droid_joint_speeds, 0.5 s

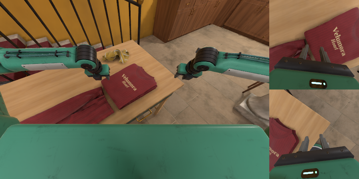R joints 94 67 -98 133 68 -78 -99, 495 -283 950, 37 -1 -93, -19 -98 -7, 39. L joints 94 51 -96 132 72 -85 -94, 478 188 956, 30 1 -95, 5 -100 0, 41. Torso joints 606. Base. Head 0 57. Camera 124 0 1383, 54 0 -84, 0 -100 0

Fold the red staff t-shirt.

[0.01, -0.38, 0.04, 0.07, 0.17, -0.19, 1.07, 0.64, 0.00, 0.08, 0.01, -0.04, 0.14, -0.04, 0.03, 0.63, -0.009, 0.000, 0.000, 0.000, 0.00, 0.00]
